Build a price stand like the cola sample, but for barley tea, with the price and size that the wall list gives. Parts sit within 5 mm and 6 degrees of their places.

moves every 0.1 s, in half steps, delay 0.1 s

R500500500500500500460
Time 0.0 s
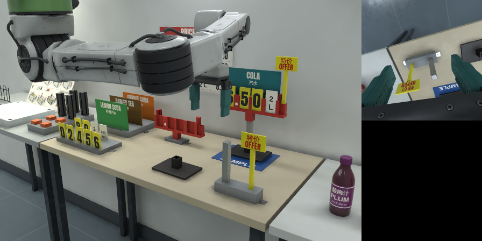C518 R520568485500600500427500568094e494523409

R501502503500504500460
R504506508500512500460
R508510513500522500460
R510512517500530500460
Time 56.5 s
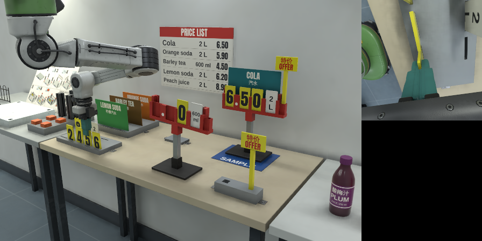C518 R399625609500600500561500579003e469542572

R500468500
R503442499
R504420498
R511408498
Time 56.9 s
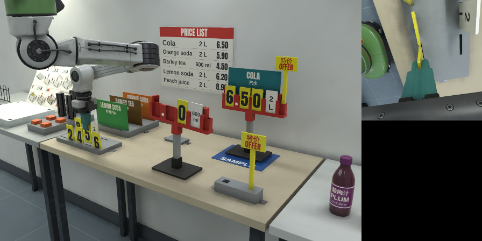C518 R399617609500600500561500579003e470538572

R522402496
R536402493
R550408491
R563416490
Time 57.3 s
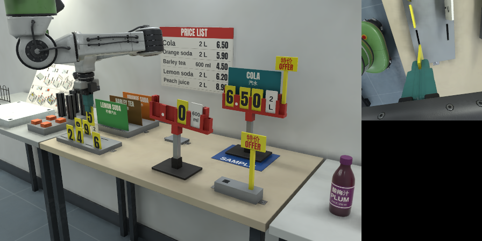C518 R405596608500600500561500579003e474525567

R574424488502500501500
R582432484
R590442480501500503500e525476401
R594448477e521482400
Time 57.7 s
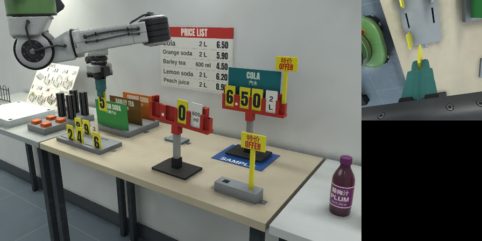C518 R421581605499600501561500579003e480514550

R594452473e515488405
R592452469500500500500e508484408
R590454465
R586454460502500501500
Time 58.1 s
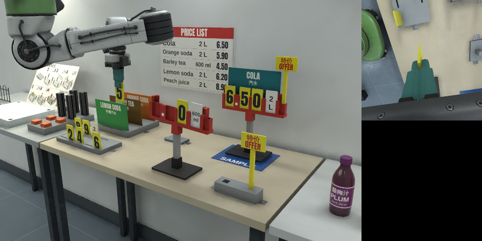C518 R441571599498600501561500579003e483511529

R583454458
R580454451
R578454447500502500500
R575454440
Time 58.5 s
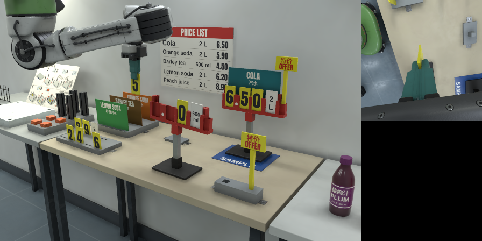C518 R458561589497600502561500579003e482508511

R572454435500500500500
R568454433502500501500
R566454429
R564454425
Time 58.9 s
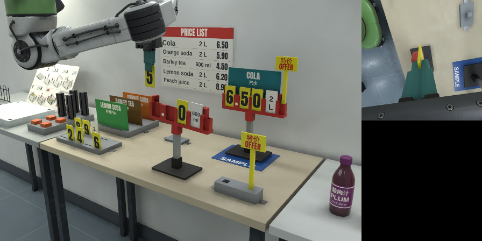C518 R474551576496600504561500579003e478506494

R564458422500500500500e465476434
R562468421e460468438
R556484422499500502500e466484444
R545518439e479514456
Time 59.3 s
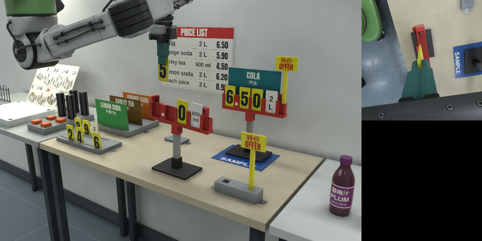C518 R487543559496600504561500579003e470502480

R529558462500500500500e492536470
R513578482
R505574493
R500558500
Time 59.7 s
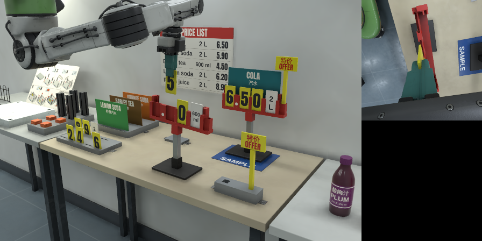C518 R492555552495600504561500579003e468508473

R499542502
R500524500
hold
hold
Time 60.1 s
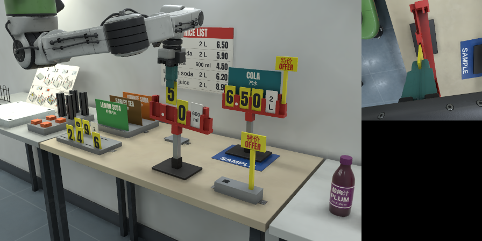C518 R493563552495600504561500579003e468513472

hold
R497502501
R497506501
R500508500
R500508500
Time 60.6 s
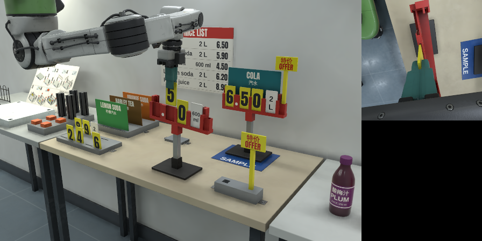C518 R492564552495600504561500579003e468514472

R500508500
R497508501
R497508501
R500510500
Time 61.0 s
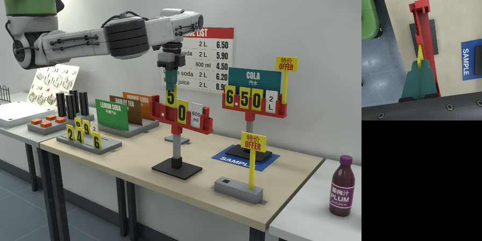C518 R492566552495600504561500579003e468515472

R500510500
R500510500
R499510502
R499510502
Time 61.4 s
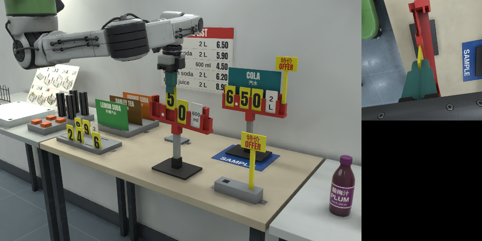C518 R492568552495600504561500579003e468516472

R500510500
R500510500
R498510499
R497510501
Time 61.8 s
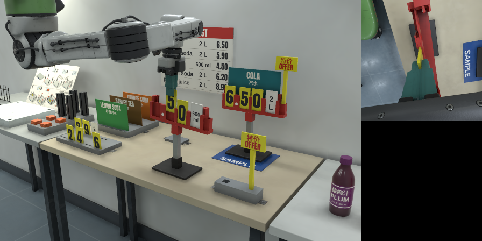C518 R492570552495600504561500579003e469517472

R500510500
R500510500
R500510500
R497510501
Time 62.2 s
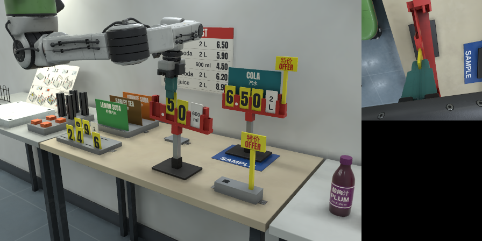C518 R492573552495600504561500579003e469518472

R499512502
R499512502
R500510500
R498508499
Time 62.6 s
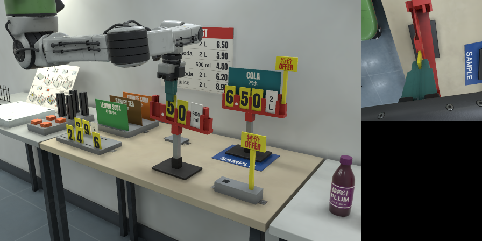C518 R492575552495600504561500579003e469520472

R498510499
R499510502
R499508502
R500506500
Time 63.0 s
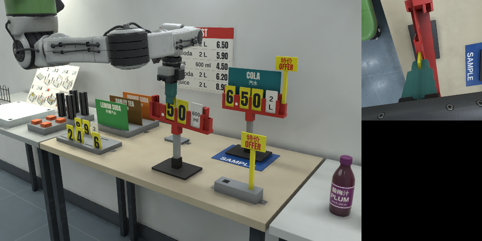C518 R492577553495600504561500579003e469521472

R500504500
R500502500
hold
hold
hold
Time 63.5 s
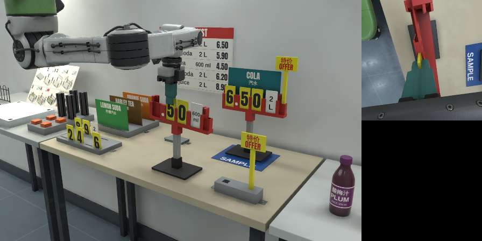C518 R492578553496600504561500579003e469521472

R498502499502500501525
hold
hold
R500502500
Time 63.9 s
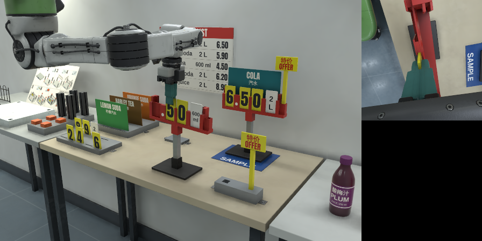C518 R492578552495600504561500579003e469522472

hold
hold
hold
hold
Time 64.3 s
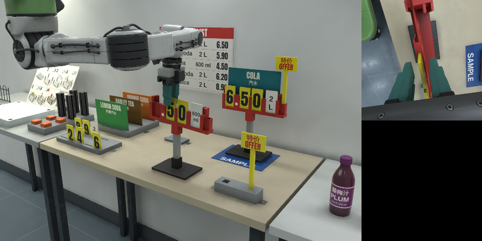C518 R492578553495600504561500579028e469522471

R500488500
R500470500
R497448505
R491428516
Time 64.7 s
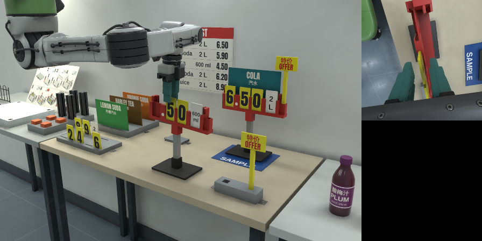C518 R492574552495600504561500579028e469520472

R482434536
R471458560498500499500
R461486580
R453508592
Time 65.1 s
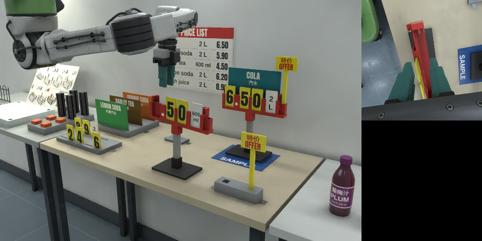C518 R487563562496600504561500579028e471513478

R449526594
R446534592498500499500
R444538588
R442538584
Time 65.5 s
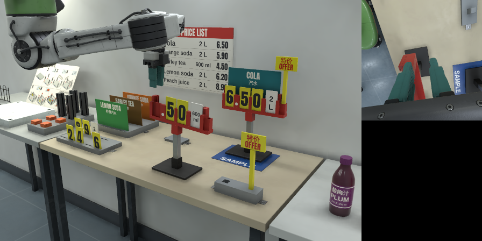C518 R476568582496600503561500579028e479513495

R441540578501500498500
R437540573
R432538567
R428538562498500499500
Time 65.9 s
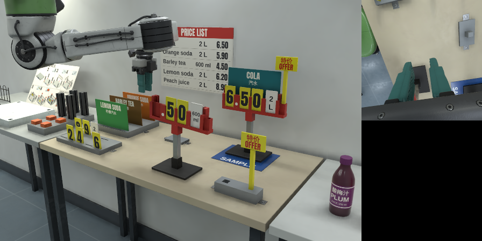C518 R463577598497600503561500579028e483516514

R425538555
R421540550
R417538542501500498500
R413538534
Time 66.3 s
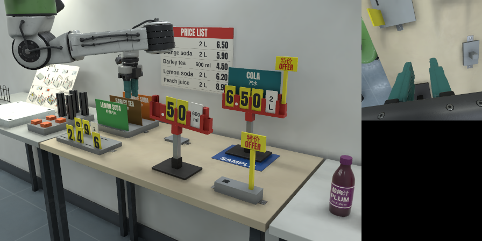C518 R447586609498600502561500579028e484519532

R409538529e486528576
R405538524498500499500
R401538519
R399538513
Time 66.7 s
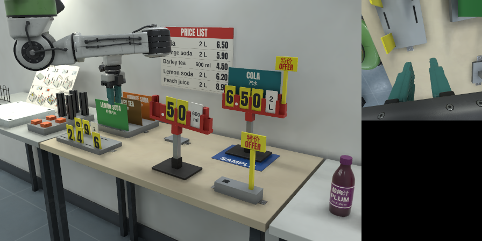C518 R427594615499600501561500579028e481524549

R398540510
R395538507
R396540503498500499500
R402546500
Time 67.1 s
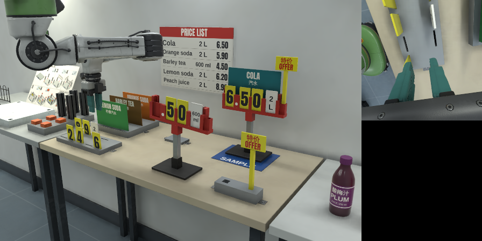C518 R405602617499600501561500579028e473529567

R417554501e451546563
R437560500e459548545
R458562500e468544529
R481560499500498500500e478540514
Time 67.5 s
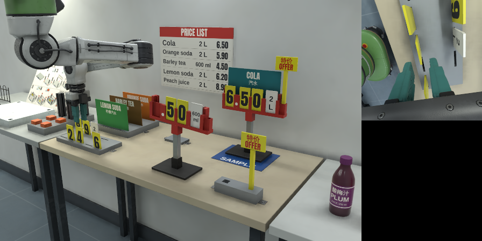C518 R389614617500600500561500579028e463538581

R496552499
R500542500
R500528500
hold
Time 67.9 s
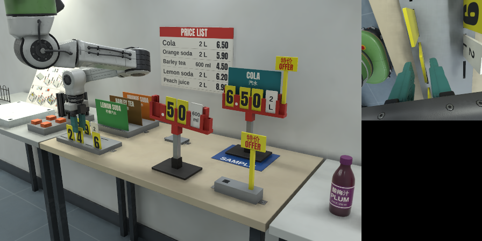C518 R388625617500600500561500579028e460545583

hold
hold
R500500500500500500472
hold
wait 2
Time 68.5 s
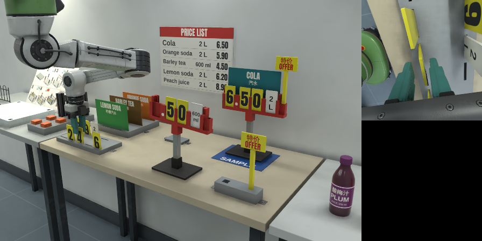C518 R388626618500600500561500579028e460546583

hold
hold
hold
hold
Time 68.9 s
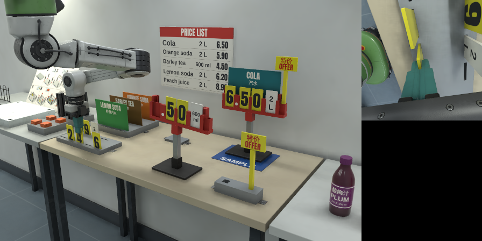C518 R388626618500600500561500579003e460546583

R500488500
R501468498
R506444499
R512426501
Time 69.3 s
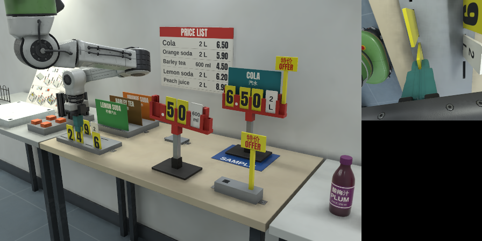C518 R388623617500600500561500580003e461544583

R532418500
R558422501
R579430501
R592438501502502501500
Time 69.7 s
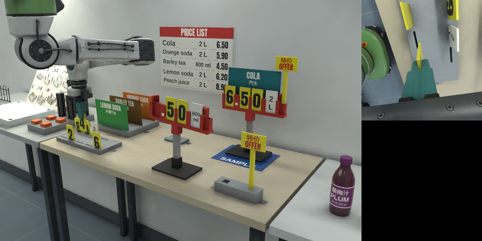C518 R395607618500600500561500579003e466533578

R597444497
R599446494
R597446490e537474419
R597448487500500500500
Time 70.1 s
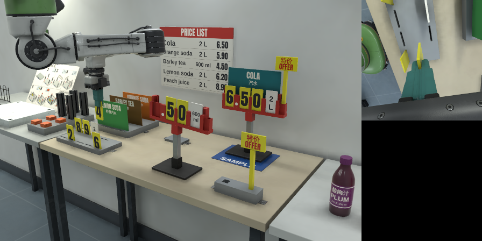C518 R415594617499600501561500579003e476525561

R591450481502500501500
R588450476
R585444469
R581446464500500500500
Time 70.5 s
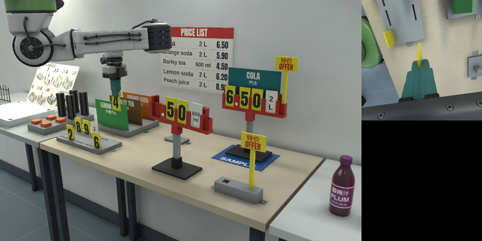C518 R435583613498600502561499579003e482519544

R577448456
R571448450502500501500
R569446443
R565446438
